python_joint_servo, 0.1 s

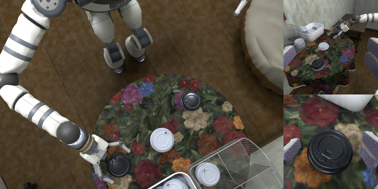R joints 83 64 117 96 70 34 -1, 600 -288 730, 72 34 -60, 49 -86 11, 107. L joints 152 105 88 140 -43 -44 153, 331 190 1013, 51 -83 -22, -85 -52 -4, 120. Torso joints 340. Camera 578 -171 1663, -18 8 -98, 48 88 -1
right.servo_j([1.452, 1.120, 2.039, 1.679, 1.217, 0.596, -0.013])
right.gripper.move(0.107)
left.servo_j([2.659, 1.840, 1.539, 2.438, -0.754, -0.769, 2.671])
left.gripper.move(0.120)
torso.move(0.340)

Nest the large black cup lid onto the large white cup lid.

right.servo_j([1.448, 1.115, 2.036, 1.676, 1.204, 0.591, -0.004])
left.servo_j([2.659, 1.840, 1.538, 2.437, -0.753, -0.769, 2.669])
